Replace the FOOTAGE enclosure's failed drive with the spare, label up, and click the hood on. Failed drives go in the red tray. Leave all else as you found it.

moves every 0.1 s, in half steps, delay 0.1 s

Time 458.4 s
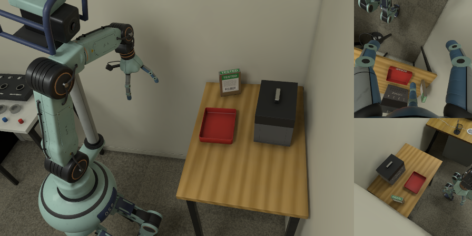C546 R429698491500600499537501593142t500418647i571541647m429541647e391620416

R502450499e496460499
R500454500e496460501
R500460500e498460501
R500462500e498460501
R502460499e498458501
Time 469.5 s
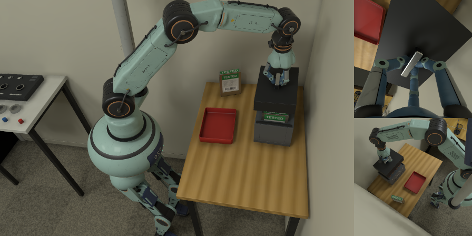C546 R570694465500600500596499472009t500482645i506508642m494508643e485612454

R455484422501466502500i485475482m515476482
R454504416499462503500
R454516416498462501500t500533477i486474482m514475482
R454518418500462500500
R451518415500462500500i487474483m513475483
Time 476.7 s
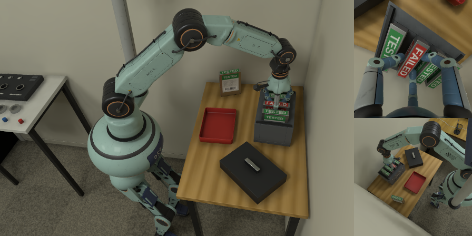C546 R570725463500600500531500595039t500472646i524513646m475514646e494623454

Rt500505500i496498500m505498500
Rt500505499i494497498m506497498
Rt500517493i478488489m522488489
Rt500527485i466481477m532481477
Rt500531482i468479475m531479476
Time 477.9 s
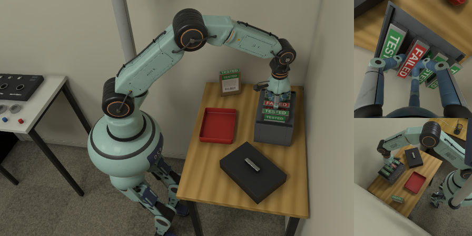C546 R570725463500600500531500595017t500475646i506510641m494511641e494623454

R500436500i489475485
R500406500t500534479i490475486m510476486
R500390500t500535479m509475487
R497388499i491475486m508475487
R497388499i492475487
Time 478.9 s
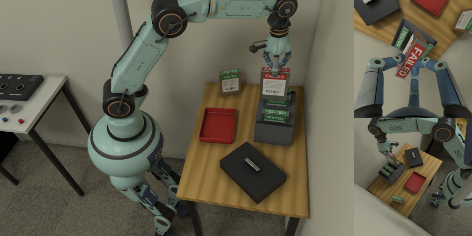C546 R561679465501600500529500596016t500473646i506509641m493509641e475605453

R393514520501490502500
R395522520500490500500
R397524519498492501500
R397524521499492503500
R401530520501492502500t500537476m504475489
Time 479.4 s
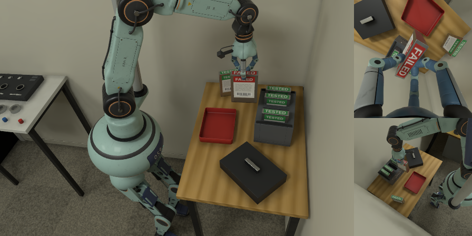C546 R533686471501600500520500598016t500473646i506509641m493509641e454592452

R405542519501492502500
R418560514501494502500
R433578514501494502500
R456588508i496475489
R474588504
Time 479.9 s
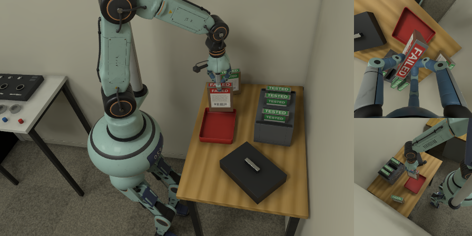C546 R513705475500600500515499599016t500473646i506509641m493509641e447590452

R488568502500498500500
R496542501
R500518500
hold
hold
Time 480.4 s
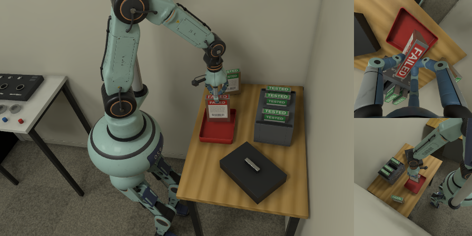C546 R511717475500600501514499599016t500473646i506509641m493509641e454592454

Rt500538475m503475490
R498498501
R498506501
R500518500
R499536498
R499548498
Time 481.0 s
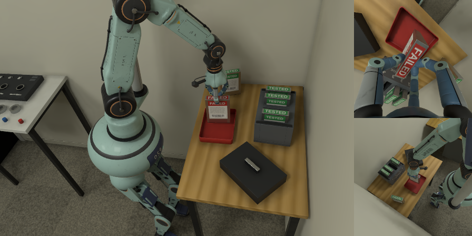C546 R511720475500600501514499599016t500473646i506509641m493509642e457594455

R498540501498500501500
R498526501
R498516501
R500512500
hold
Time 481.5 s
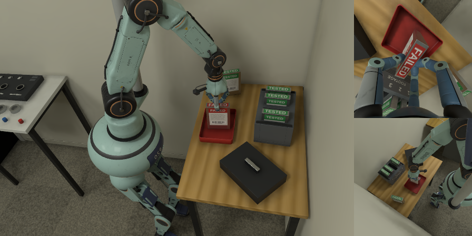C546 R511729475500600500514500599016t500473646i507509641m493509642e463597457

hold
R500504500t500530484i496482493m504482493
Rt500511496i498495498m502495498
Rt500499500i501500500m499500500
Rt500497500i503501500m497501500
Rt500496500i505502501m495502501
Rt500494500i516506503m484506503
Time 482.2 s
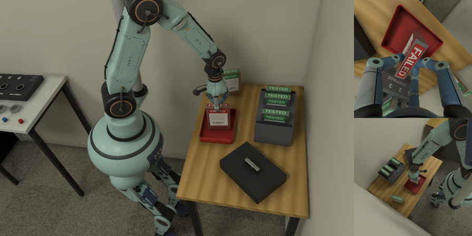C546 R511730475500600500514500599021t500470646i508510642m492510641e463597457

Rt500493500i518506504m483506504
R499498498t500498500i513504503
R499486498t500504500i507502502m493502502
R500468500
R501438502
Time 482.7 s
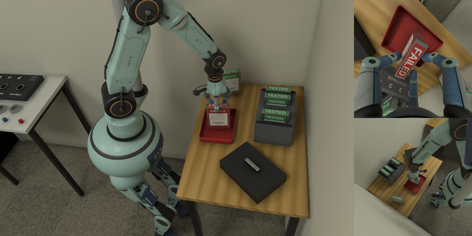C546 R511728475500600500514500599046t500467646i526516646m474516646e461596456

R501412504
R509410527500498500500
R519430557500496500500
R532468584501494502500
R539506599501492502500
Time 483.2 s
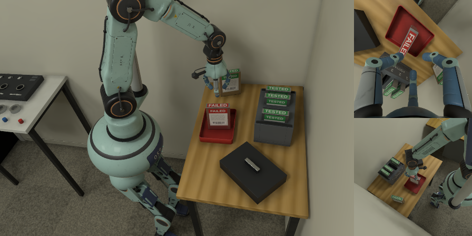C546 R514708483501600500512500599046t500469646i527516646m473516646e453592457

R538526603500490500500
R536528602500490500500
R536528604502492499500
R538528601502492499500
R538530601502490499500
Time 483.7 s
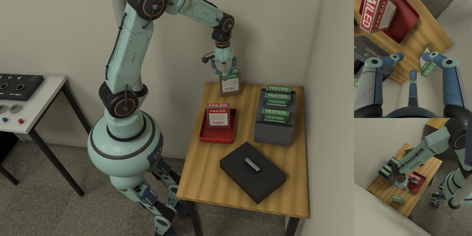C546 R525714511500600499504501600046t500469646i527516646m473516646e468603473

R534528598502492499500
R528522577502494499500
R519516553502496499500
R509508527
R503504508
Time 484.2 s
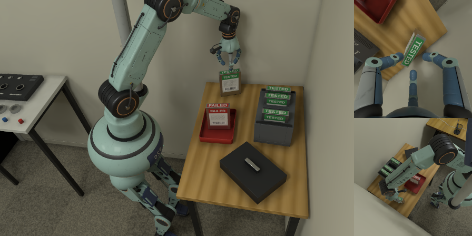C546 R533720531499600499498501600046t500469646i527516646m473516646e476612484

hold
hold
hold
hold
hold
R496514495500496500500
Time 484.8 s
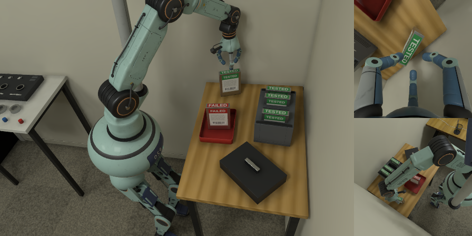C546 R533720531500600500498500600046t500469646i527516646m473516646e476612484

R493532492
R494540494500498500500
R495540497
R497532499
R499522498
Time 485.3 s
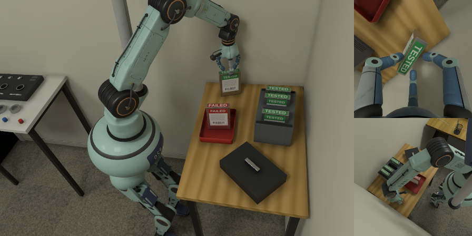C546 R531729530500600500496500600046t500469646i527516646m473516646e478615485

R500512500
hold
R500500500
Rt500505500i496497500m504497500
Rt500511500i491494500m509494500
Rt500511500i491494500m509494500
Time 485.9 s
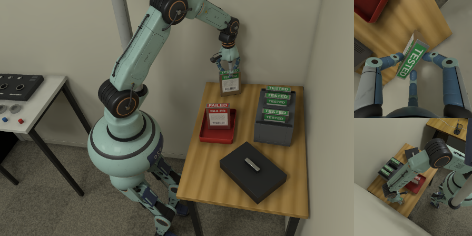C546 R531731530500600500496500600041t500471646i525515646m475515646e478616486

Rt500501499i498499499m502499499
Rt500513493i485490491m515490491
Rt500525485i472482479m528482479
Rt500532481i468479474m532479474
Rt500532481i479480482m521480482
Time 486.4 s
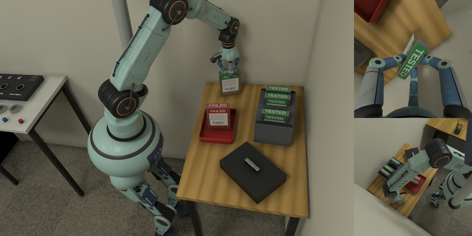C546 R531731530500600500496500600018t500475646i507511640m493511640e478616486

Rt500535479i485479487m514479487
Rt500533481i486478487
Ri486478486m513478486
R500496500i487477485m513477486
R500486500
R500470500t500534480i488477486m511477486
R500442500
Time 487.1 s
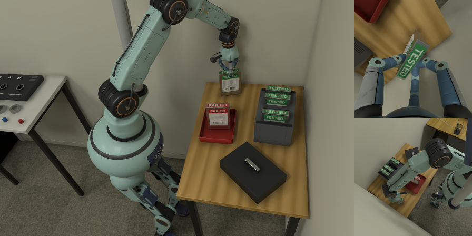C546 R531729530500600500496500600016t500474646i506510641m494510641e477615485

R499414498t500535479i489476486m509476487
R502400493
R508396485499502498500i491476487m508476488
R518404467501504497500
R529414448502506499500t500535478i492475487m507475488
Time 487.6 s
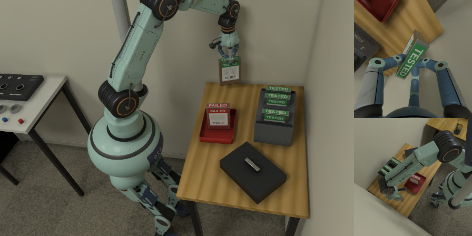C546 R533706527501600500497500600016t500474646i506510641m494510641e470605478

R538428435502510499500i493475488m506475488
R543438425501512497500
R545448420501512497500t500536478i495475489m505475489
R545452418501512497500
R546454417501512497500
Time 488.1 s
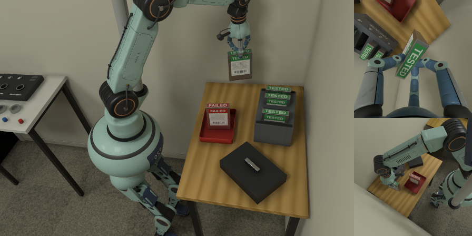C546 R543689508502600503507497600016t500473646i507509641m494509641e468601467

R547454419501512497500t500537477m504475489
R546454417501512497500
R546454417501512497500
R545454418501512497500
R545458418501514497500
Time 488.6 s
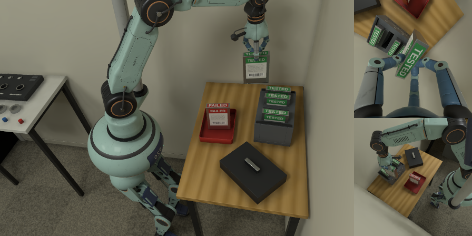C546 R556678486505600505518494598016t500473646i507509641m494509641e471602458

R548468415503514497500
R548486415504512499500
R539522428502510499500
R531560446499508498500t500537476i496475489
R517584469499506498500
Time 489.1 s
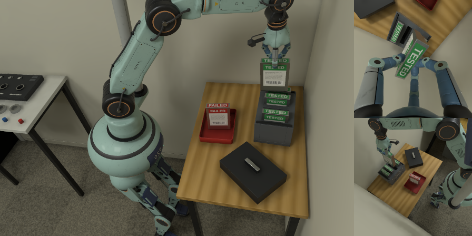C546 R568677464507600507529491595016t500473646i507509641m493509641e478607452

R506586487
R499566498t500538476m503475490
R498542501
R498516501
R498502501
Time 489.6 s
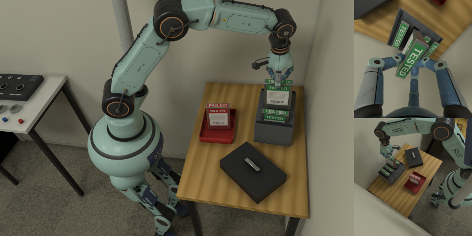C546 R569695461507599507531491595016t500473646i507508641m493508641e481609451

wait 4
Rt500538475i497476490m503476490
hold
hold
R498498501
R498502501501500497500
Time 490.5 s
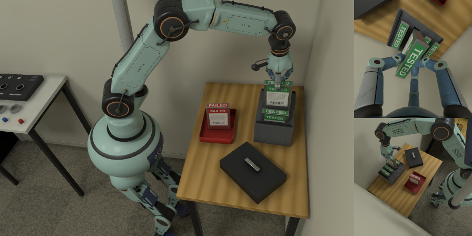C546 R569695461507599507530491595016t500473646i507508641m493509641e481609451

R500506500
R500508500
R497506499502500499500
R493504498
R492502496
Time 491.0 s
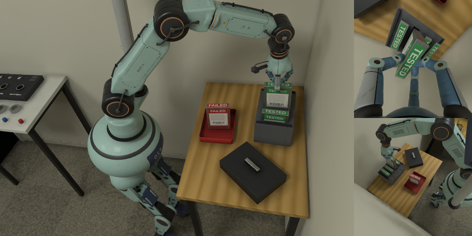C546 R569698461509599509530489595016t500473646i507508641m493509641e481609450

R492500496
R494502496
R496502499498500501500
R499502503496500501500t500535481i478483478m522483478
R502504506497500503500
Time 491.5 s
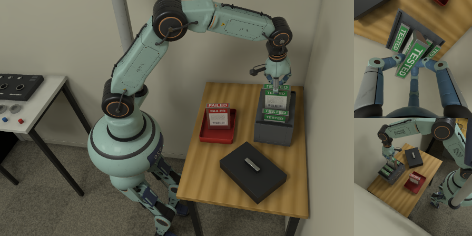C546 R568700461508599508531490595016t500473646i507509641m493509641e481609451

R504504507495500504500
R506502506495500504500i480481480m520481480
R506502506495500504500
R506502506495500504500
R506504506497500503500
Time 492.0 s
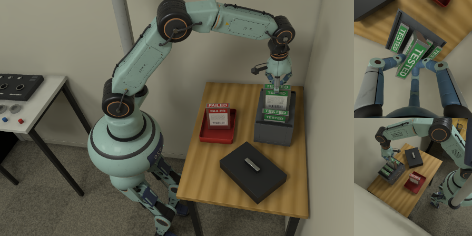C546 R569701462505600504531495595016t500474646i506510641m495510641e485612453

R506504506497500503500
R504502507497500503500
hold
R500496500
hold
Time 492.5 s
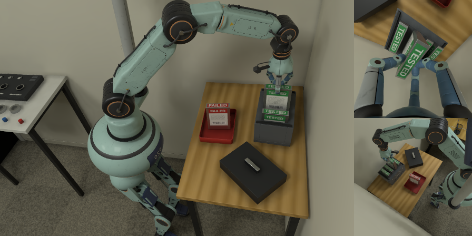C546 R570703463502600501531499595016t500474646i506510641m495510641e487614454

R500496500
R500502500i480480479m519480480
R500514500
R500532500
R500552500
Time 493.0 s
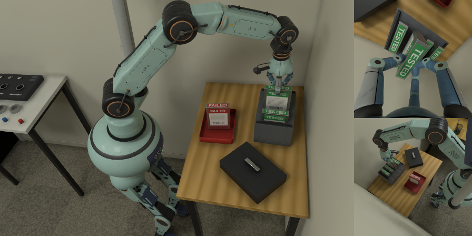C546 R571706463502600501531498595016t500474646i506510641m495510641e488616454

R501564502
R501564502i479482479m520482479
R498558501
R500538500
R501524502
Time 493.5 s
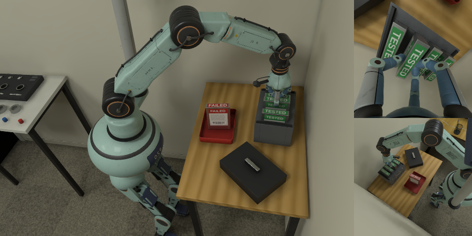C546 R571722463502600501531498595016t500474646i506510641m495510641e493621454

R499516503
R499510503
hold
hold
R501502502t500520491i488489490m512489490
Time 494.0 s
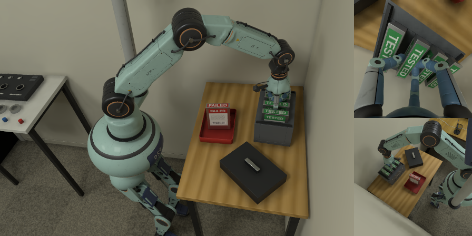C546 R571726463502600501531498595016t500474646i505510641m495510641e493622454

Rt500502499i499499499m501499499
R499500503t500498500i502501500m499501500
R499498503t500497500i503502500m497502500
R499496503t500498500
R500494500
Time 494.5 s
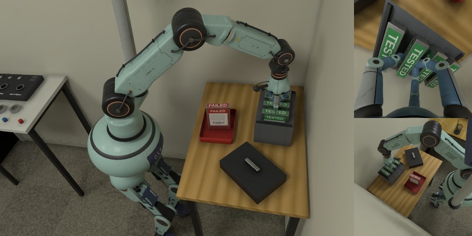C546 R571725464502600501531498595022t500470646i508511641m492512641e493622454

Ri502501501
R500498500
Rt500501500i507502502m493502502
Rt500503500i510502503m490502504
R500498500i509502503
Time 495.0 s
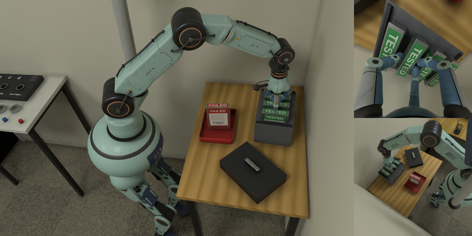C546 R571725463502600501531498595027t500470646i512512642m488513642e493621454

R500484500i507502503m495501502
R500466500i505502502
R497440497500502500500i502501500
R491422486501504502500t500502500i500499500
R476434459501512502500t500501500i501499500m497500501
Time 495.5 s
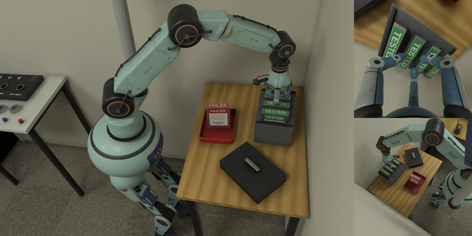C546 R570713462502600501532498595035t500473646i521514645m481514645e489616453

R461462433501522502500i502499501m496500501
R452492419501528502500t500499500m496500501
R451514415499530503500i502500501
R450522413499530503500
R450524413499528503500
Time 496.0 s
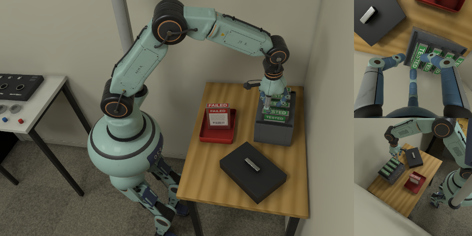C546 R557711441501600501555498584038t500473646i523513646m477514646e479608444

R448524412498530501500
R448524412498530501500
R448524414499528503500m499500501
R452528417499528503500
R459544425498526501500
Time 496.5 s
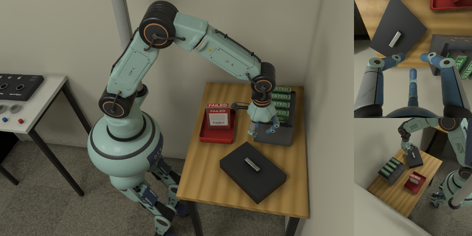C546 R543718418501600501575499566039t500472646i523513646m476514647e474605435

R464562436498522501500
R476580459499514503500
R489588480
R496570495500502500500
R500542500
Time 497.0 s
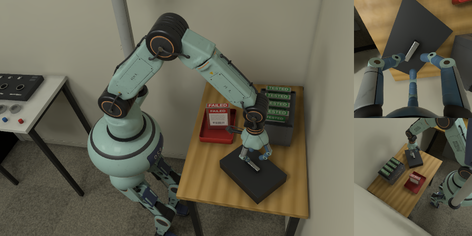C546 R537737409500600501582500557039t500472646i523513646m476514647e480612428

R500518500
R500506500
hold
hold
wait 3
R500510500
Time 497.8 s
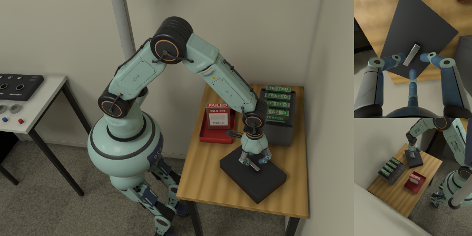C546 R537740409500600500583500557039t500472646i523513646m476514647e482613428

R497524499
R497536499498502501500
R500542500
R500532500
R500522500
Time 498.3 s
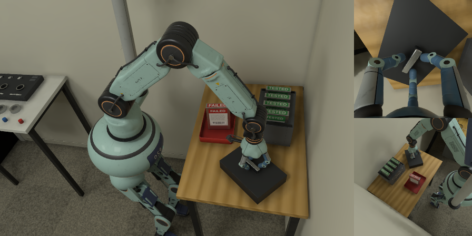C546 R537748409500600500583501556039t500472646i523513646m476514647e486618427

R500510500
R500504500
hold
Rt500511500i490494500m511494500
hold
Rt500512500i490494500m511493499
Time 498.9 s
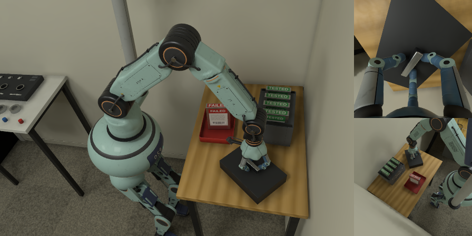C546 R537750408500600499583500556034t500475647i522512647m478513647e486619427

Rt500505498i493496497m507495496
Rt500517490i479487485m520487485
Rt500528481i468480471m532480472
Rt500530479i470479471m530479472
Rt500532478i477478477m524479478
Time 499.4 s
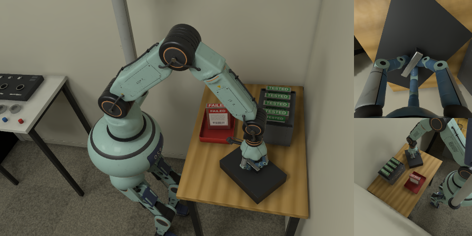C546 R537750408500600499583501556009t500483645i506509642m494509642e487619426

Ri478478478m522478479
Rt500530480i478477478
Rm521477479
hold
Rt500531479i479476478
R500496500
Ri480476478m520477479
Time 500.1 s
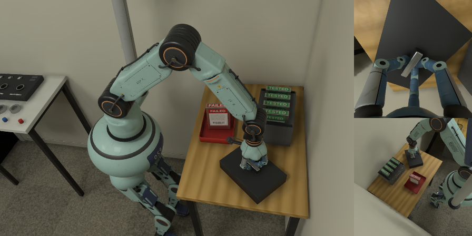C546 R537750408500600500583500556009t500482645i506508642m494508642e486619426

hold
Rt500532478i481476479m518477480
hold
R500496500
R500484500i482475479m517476481
R500464500
R498436501t500533477i483475480m516476482
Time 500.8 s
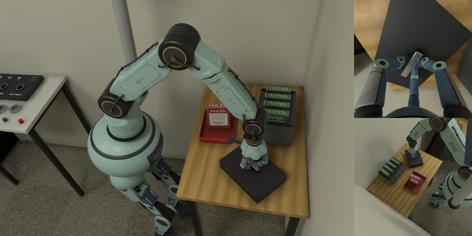C546 R537747408500600500583500556008t500482646i506507642m494507642e485617427

R500408500
R501396504i484475481m515476483
R504394507500502500500
R510396518500508500500t500534476i485474481m514476483
R518400528500514500500
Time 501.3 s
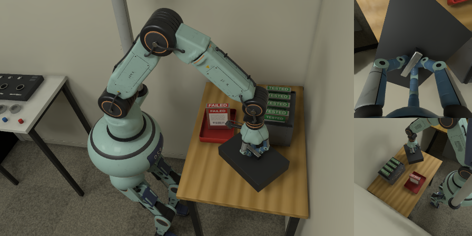C546 R538722410500600499584500554008t500482646i506507642m494507643e472604433

R527412544500518500500i486474482m513476484
R536422558503524501500
R542440570503530501500i487473482m512475485
R547454577500536500500
R548474581500536500500
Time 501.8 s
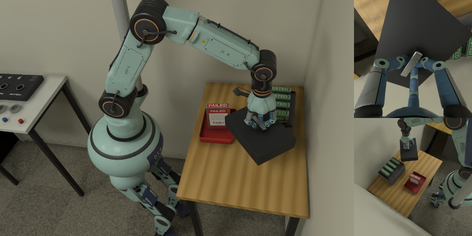C546 R547701424500600499594500534008t500481646i506507642m494507643e470602440

R548486581502536499500t500535475i488474483m510475485
R548494581502536499500
R548496581502536499500
R548496581502536499500
R548498583502536499500
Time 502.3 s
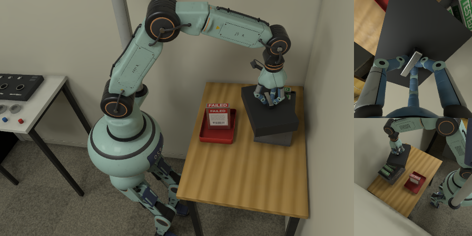C546 R560698446500600499600500500008t500481646i506507643m494507643e480608448

R548506581500536500500
R547518577500534500500
R534548558501526497500
R521572537501518497500
R509564516
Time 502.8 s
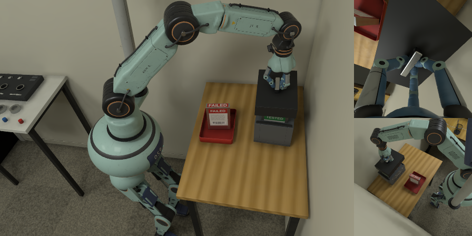C546 R572706465500600499596500471008t500481646i506507643m494507643e491619456

R503542503
R499520498t500536474m510475486
R497506499
hold
hold
